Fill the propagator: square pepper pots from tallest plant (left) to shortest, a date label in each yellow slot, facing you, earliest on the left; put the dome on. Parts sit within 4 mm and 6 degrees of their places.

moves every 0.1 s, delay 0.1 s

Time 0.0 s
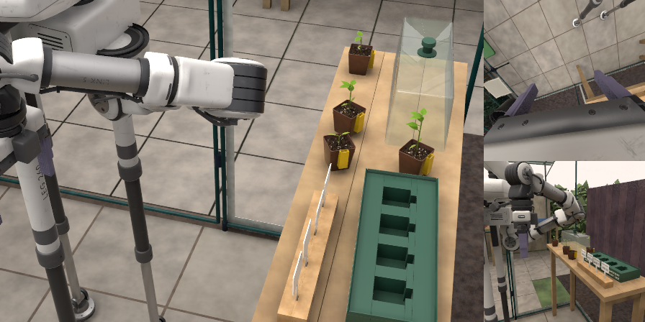C538 R421676445499600501542500591110e499647476

hold
R500497500
R500490500e500491500
R500482500e500482500
R500477500e500477500
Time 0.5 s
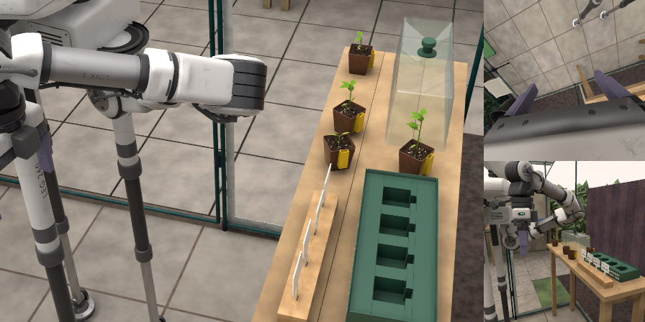C538 R421672445499600501542500591110e499646476

R500476500e500477500
R500479500e500478500
R500485500e501483500
R500494500
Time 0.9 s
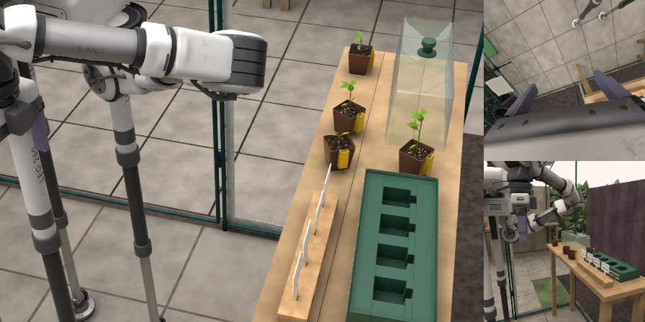C538 R421663445499600501542500591110e499636476

hold
hold
hold
hold
B500502500
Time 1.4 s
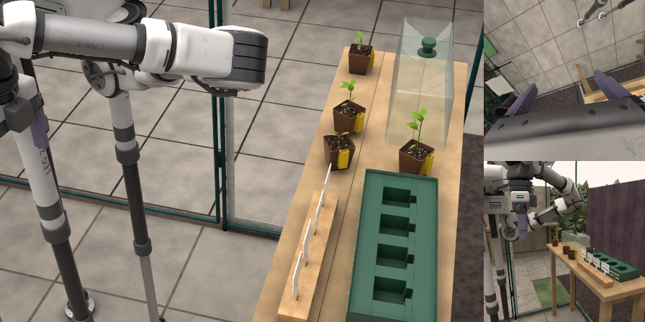C538 R421662445499600501542500591110e499634476

B501506500
B503512500
B505519500
B506525500
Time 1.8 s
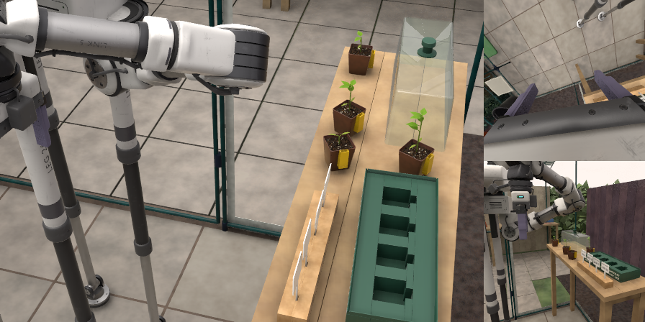C538 R422662447500600501542499591110e501634478

B506530500
B507534500
B508538500
B509540500
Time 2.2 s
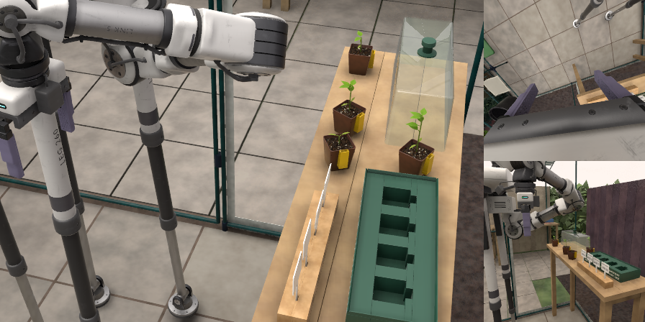C538 R430662457500600501542500591110e509634488

B509541500
B509541500
B509541500
B509539500
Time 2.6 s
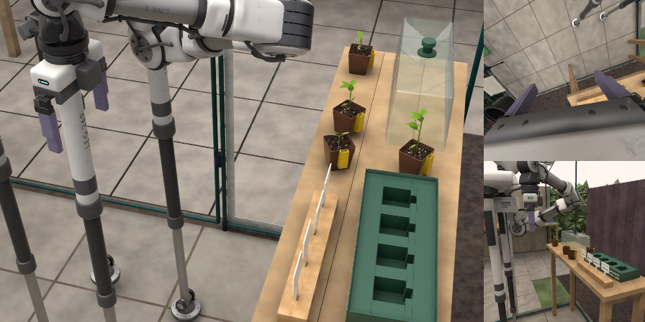C538 R441662471499600501542500591110e520634503

B508536500
B507533500
B506529500
B505523500
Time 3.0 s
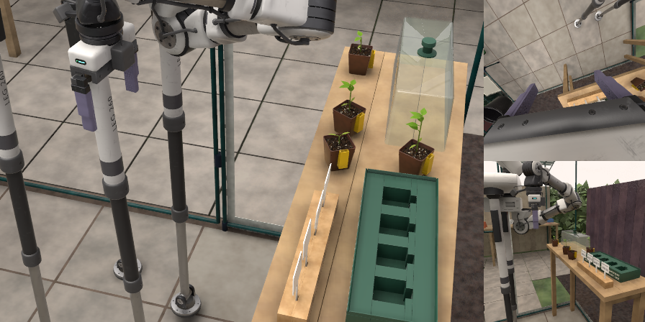C538 R451662484499600501542500591110e530634516

B504517500
B503511500
B501506500
hold
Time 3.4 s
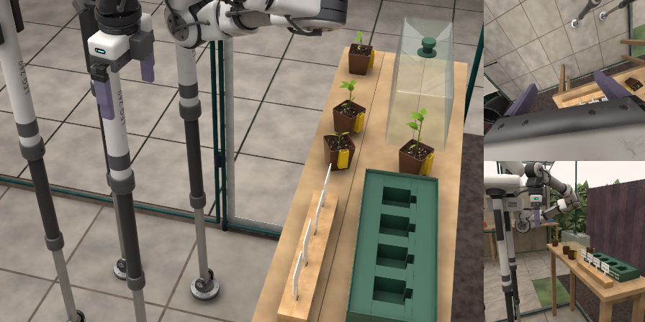C538 R456662491499600501542500591110e535634522

hold
hold
hold
hold
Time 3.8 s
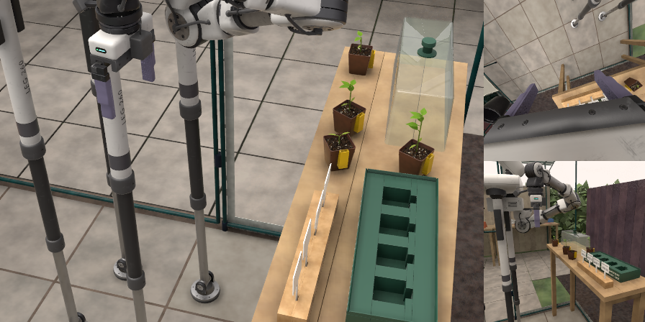C538 R456662491499600501542500591110e535634523

hold
R512498503
R527497507500501501500
R541499511501502501500e530506530
R549502512501502501500e535506540
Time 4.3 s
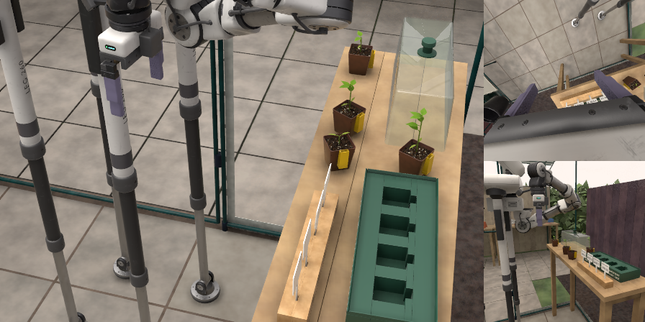C538 R461661493499600501543500590110e539636526

R552507512501503501500e535505547
R553512511501503501500e532506550
R552517509501503501500e527505552
R551519508501503501500e522504552
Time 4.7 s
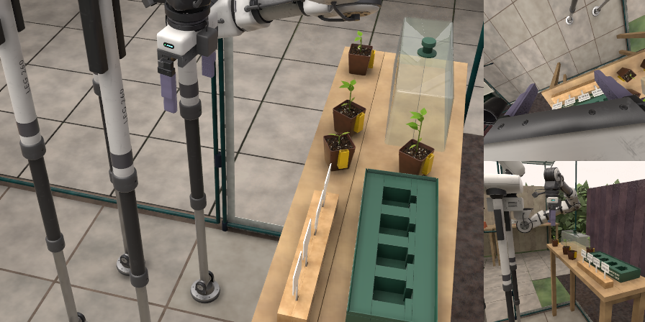C538 R483664498497600502546500589110e553638545

R551520508501502501500e518508548
R551521508502502501500e514508545
R551521508502503501500e510506544
R550520508501503501470e505500544
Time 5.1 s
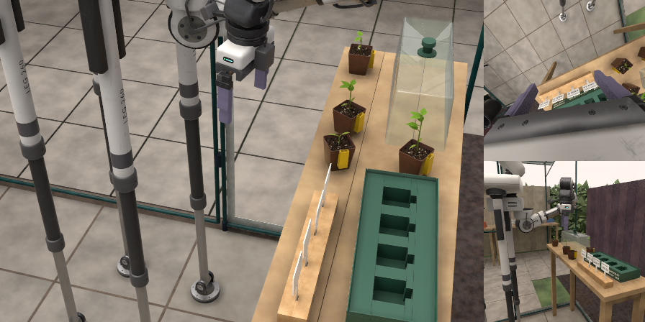C538 R505673502494600504550500587110e562642567

R550520508501503501500e505507538
R551521507501503500500e503506533
R551521508501503501500e501505530
R551520508501503501500e501507526
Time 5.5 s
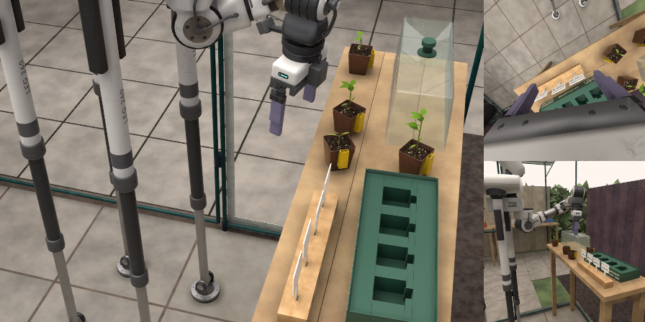C538 R527682505493600505554500584101e564644584

R550521508501503501500e499502522
R550521508501502501500e499503518
R551520508501502501500e501510513
R551520508501503501500
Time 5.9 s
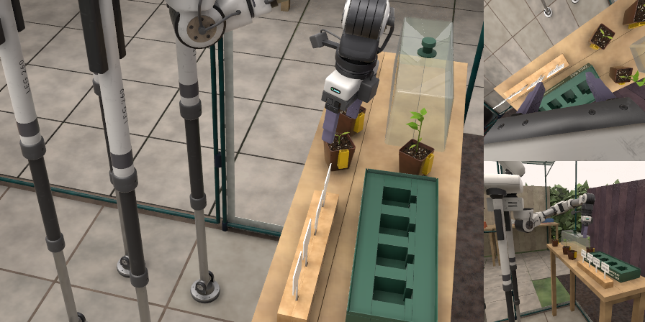C538 R548691509491599507557500582080e564646594

R550521507501503501500e501507506
R550521508501503501500e499498504
R550520511501503500500
R548520515501503500500
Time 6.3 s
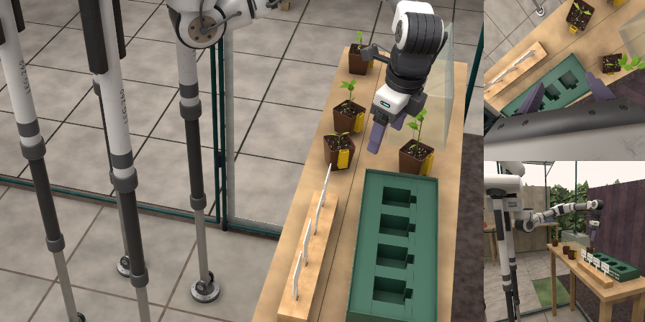C538 R570700513488599509561500579080e564649596

R545521522501503501500
R540520528
R532517531500502500500
R524513529501502500500
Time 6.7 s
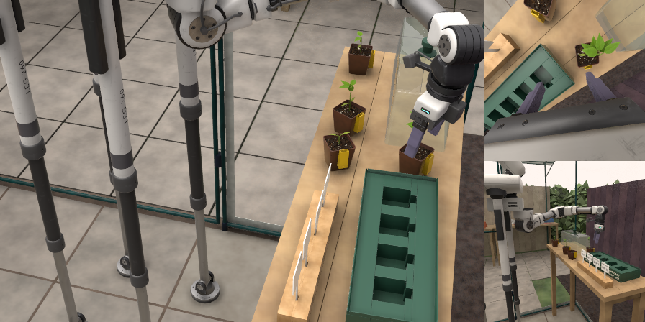C538 R590709522487599510564500577080e565655600

R516509523
R509506515
R505503509500501500500
R503501505
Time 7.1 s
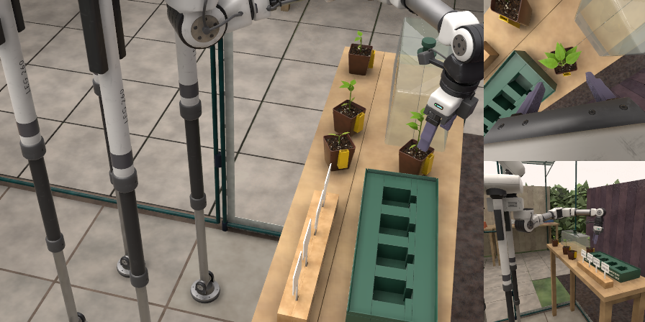C538 R597714532487599511565500576080e564657606

R501501503
R500501502
R500500501
hold
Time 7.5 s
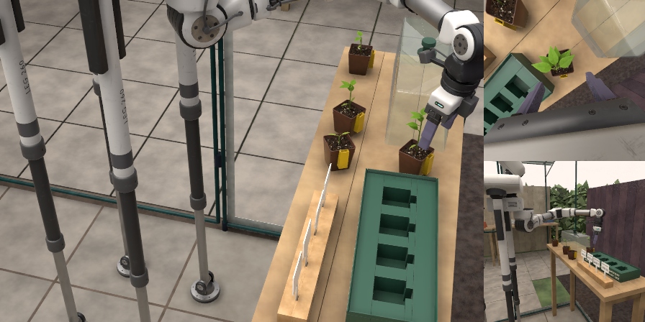C538 R598714534487599511566500575080e563658607

hold
R497508499
R495517499
R494524501
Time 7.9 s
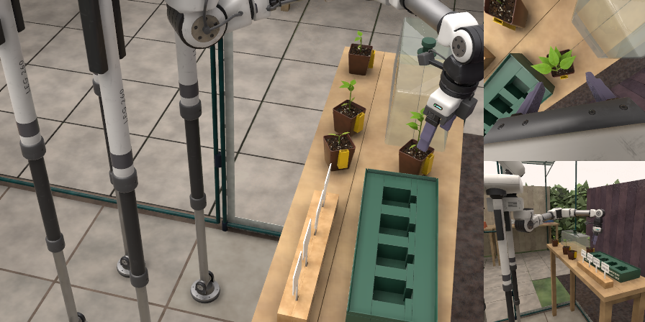C538 R597716534487599511566500575080e563658607

R495525502
R497523502
R498518502500500500471
R499512502
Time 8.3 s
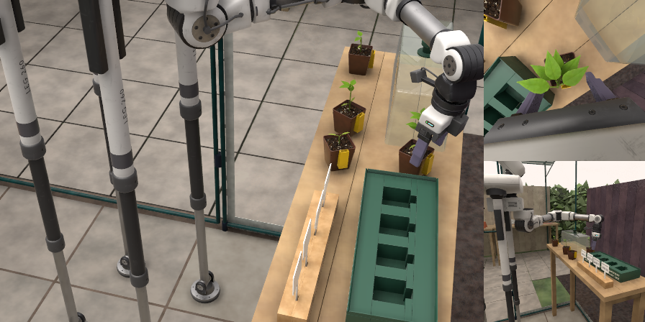C538 R595727535487599512566500575080e564664609

R499507501
hold
hold
hold
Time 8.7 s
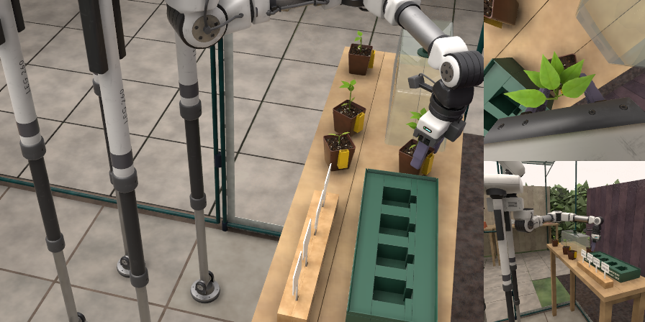C538 R595729535487599511566500575056e564665609

hold
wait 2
R499488498500498500500
R497475495500495500500
R494464489500490500500
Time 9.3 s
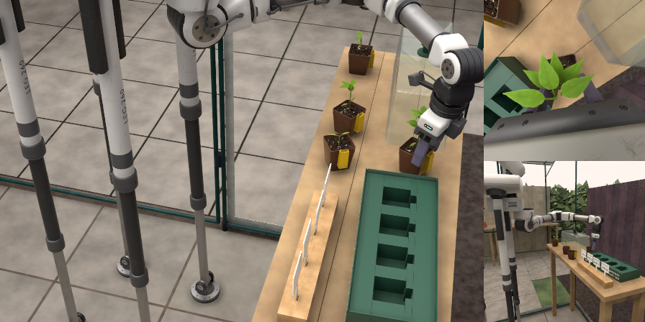C538 R595726534487599511564500577056e564664609

R491460481500485500500
R487464470500483500500
R484474461500482500500
R481486456500482500500
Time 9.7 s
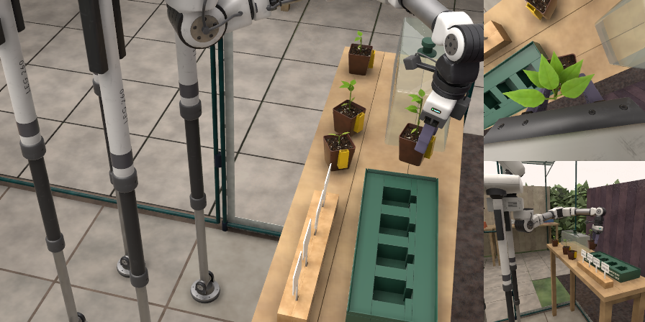C538 R590710524485599508546500589056e564656604

R479494455499483500500
R481501463499486500500
R485506473500490500500
R492509485500494501500
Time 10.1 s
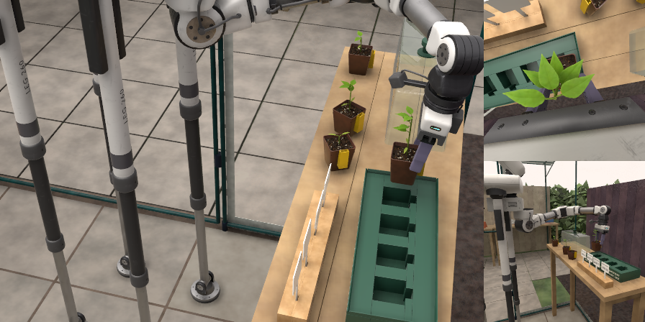C538 R583709507484599505524500597056e566654592

R497511494
R499509499
R500505500
R500502500
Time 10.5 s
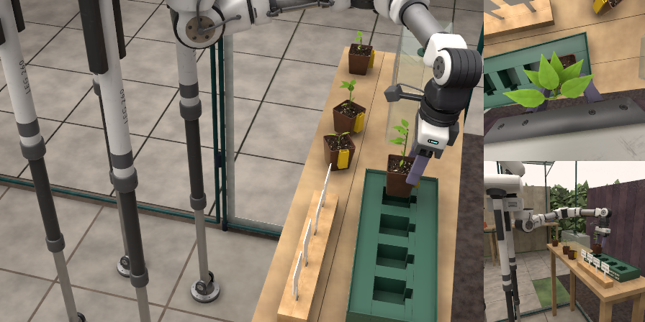C538 R581713504483598504521500598056e566656589

R500502500
hold
hold
hold
R500504501
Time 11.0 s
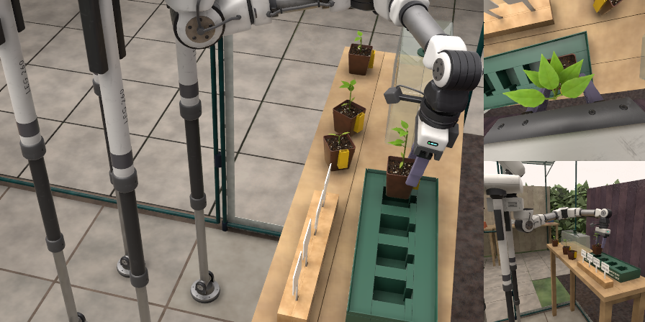C538 R581713504483598504521500598056e567657589

R499509501
R499511501
R500511501
R501514500
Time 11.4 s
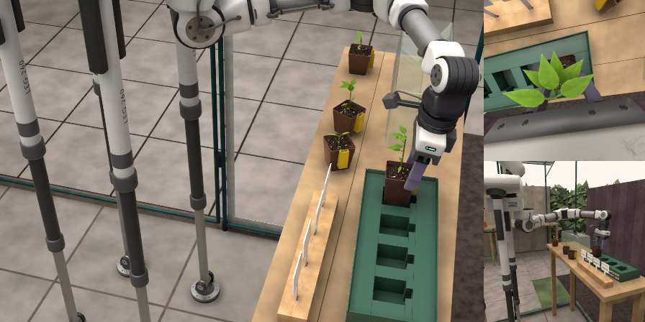C538 R581717505483598504521500598056e567658589

R501516500
R500513500
R500508500
R500503500500500499500
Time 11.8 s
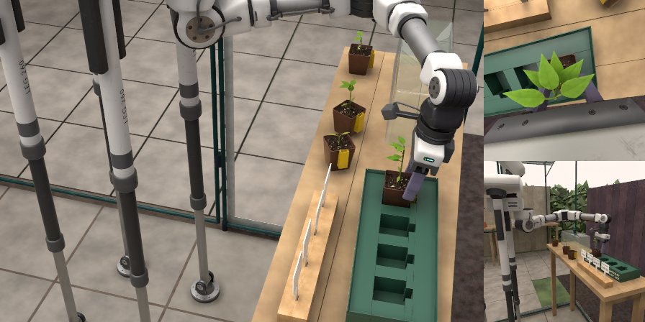C538 R581723505483598504521500598056e567661589

hold
hold
hold
R500504500
R500508500
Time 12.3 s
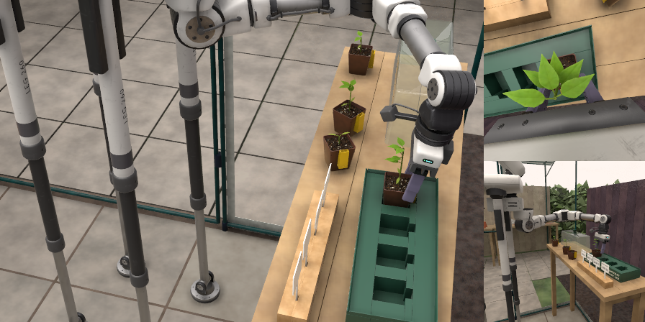C538 R581723505484599504521500598056e567662589

R500509500
R500506500500500500510
hold
hold
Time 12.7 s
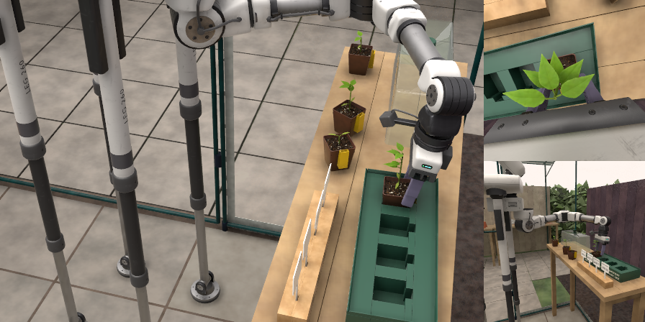C538 R581726505484599504521500598056e567663589

hold
hold
hold
R502489500
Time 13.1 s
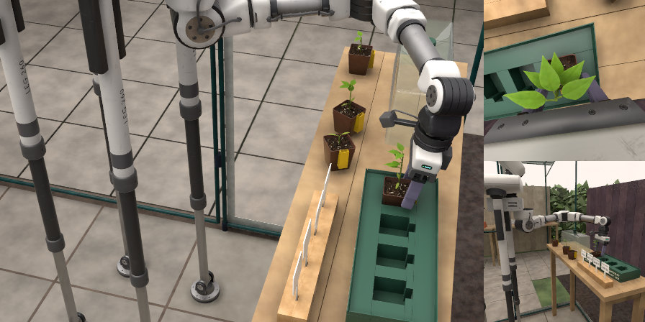C538 R581727505484599504521500598066e567663589

R505478501
R511476509500501500500
R517481519500502500500e497488513
R519480530500504500500
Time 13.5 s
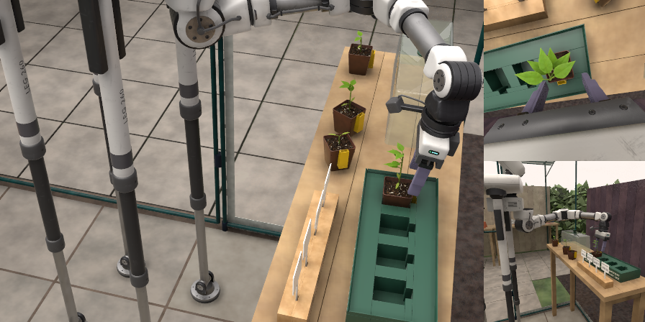C538 R584719507484599504522500598066e567660590

R516478540500506501500
R506476545500507500500
R494476546500507500500
R483477543501507500500
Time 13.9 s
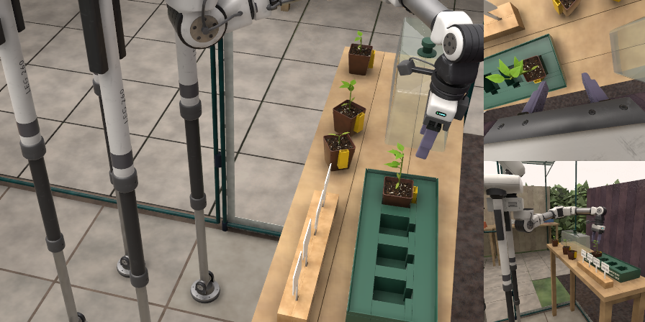C538 R589709524484599505530500595066e564655602

R476478541501508500514
R472480541500509500500
R471483542500509501500
R472492544501510501500
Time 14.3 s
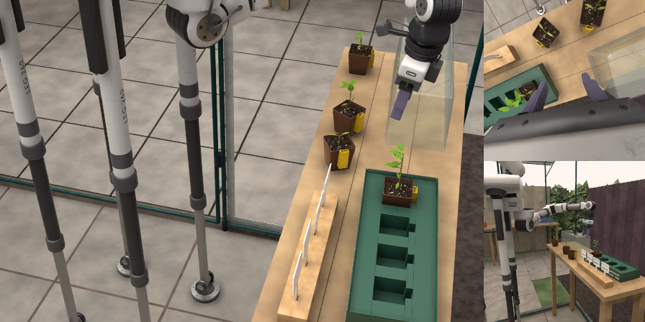C538 R577699545485599507543500590073e554649625

R474503545501512501500e474499540
R479517543501514501500e471494537
R484527539501515501500e474500532
R490532530500513501500e482510524
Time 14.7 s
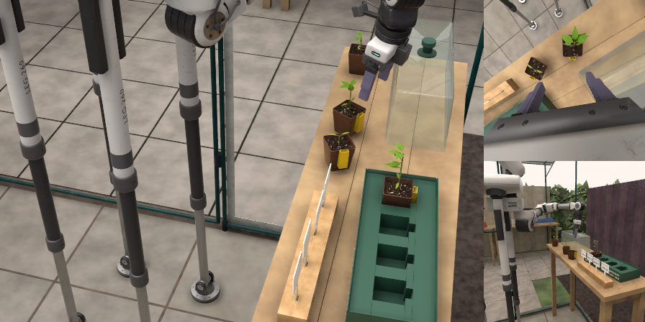C538 R568703561486599510558500581080e545648637

R495530521500510500500e489515517
R498522513500507500500
R499514507500504500500
R500508504
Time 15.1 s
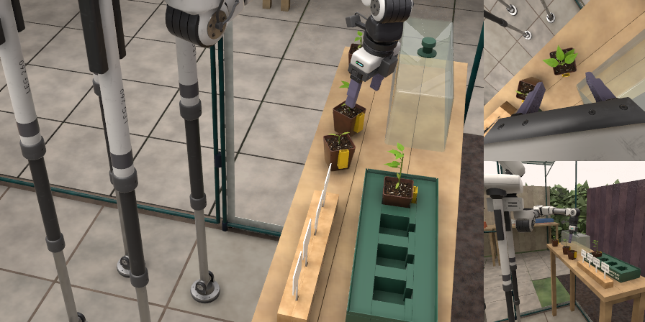C538 R566714569487599511569500573080e539653646

R500505503501501500500
R500503502
hold
R500501500
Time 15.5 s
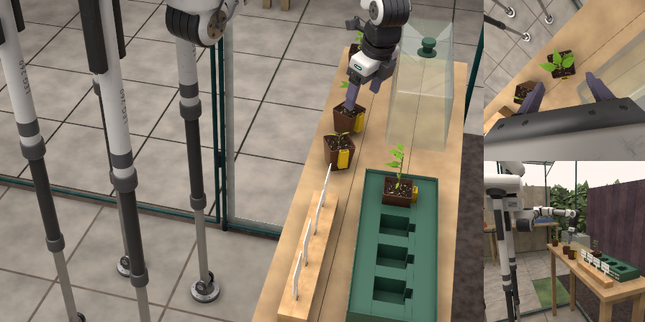C538 R566716570488598512570500572080e539655646

hold
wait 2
R498510500500501500500
R496521501
R496526502
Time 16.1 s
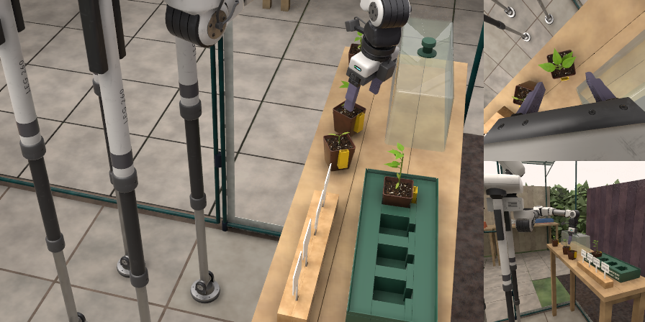C538 R565718570488598512570500571080e539656646

R497524503500500500472
R498517502
R499510502
hold
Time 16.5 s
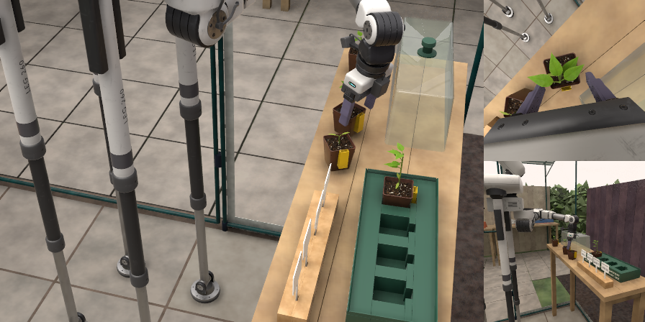C538 R564728571488598512570500571080e539660647

R500501500
hold
hold
R500500500500500500495
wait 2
R499488497
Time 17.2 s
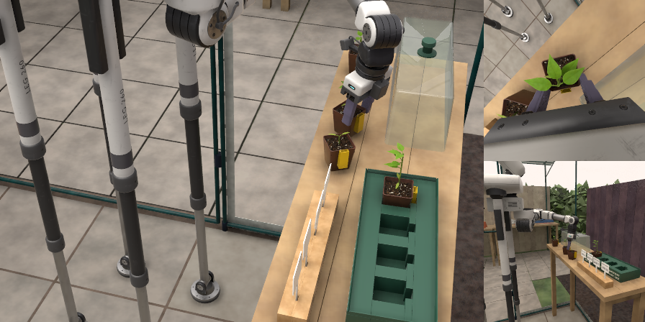C538 R564729571488598512570500571056e539661648

R499475493500499500500
R498464484500498500500
R498458476500497500500
R499456469500496500500
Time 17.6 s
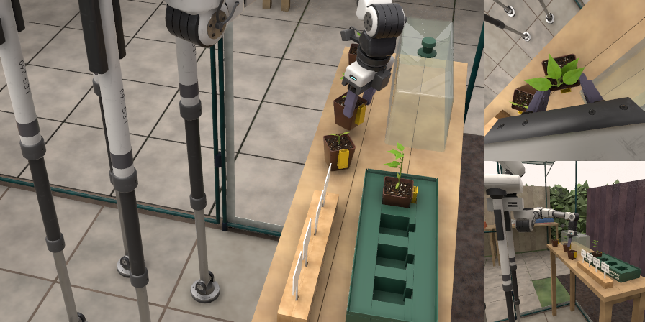C538 R563720568488598512569500572056e540656645

R500458464499495500500
R502463459499495500500
R504467456500494500500
R505471453500494500500
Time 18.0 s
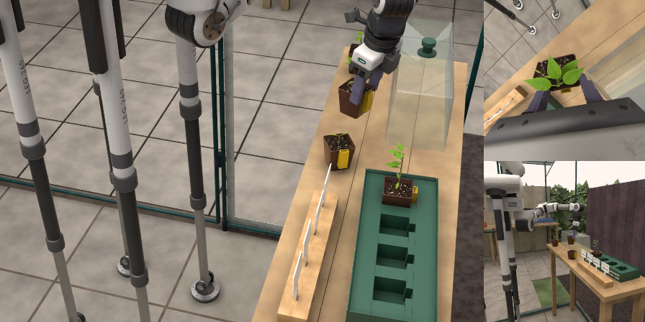C538 R564702553487599511564500577056e548647633

R506475451500493500500
R508477450500493500500
R508478450499493500500e512485453
R508479450499493500500e509485453
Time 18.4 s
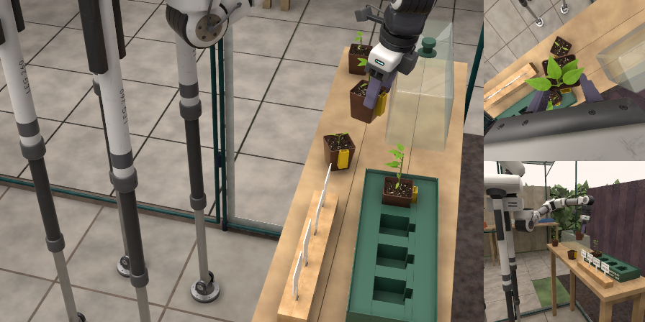C538 R567690532486598510556500583056e556640614

R507479450500493500500
R507480449500493500500
R508483449499493499500
R509492448499491499500
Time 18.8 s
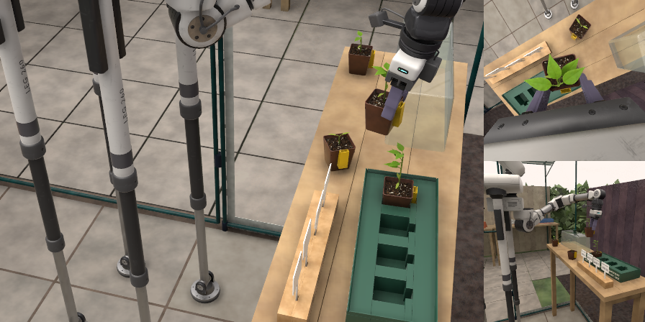C538 R570681510484598509547500588056e560635592

R509503450500490500500
R509520458500490500500
R508536469499490500500
R507547483499491499500
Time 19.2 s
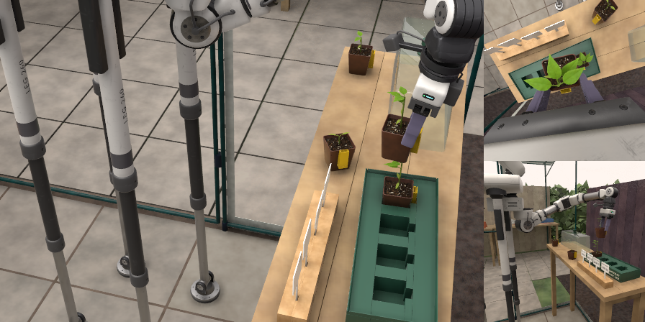C538 R574682489483598507534500594056e561637572

R506552493500493499500e507521499
R504549499500494500500e506518503
R502542502500496500500
R501529503500498500500
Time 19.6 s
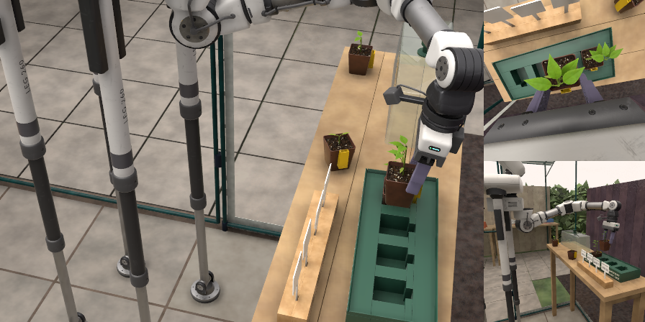C538 R576703485483598504523500597056e563646569

R500518501
R500510500
R500506500
R500503500
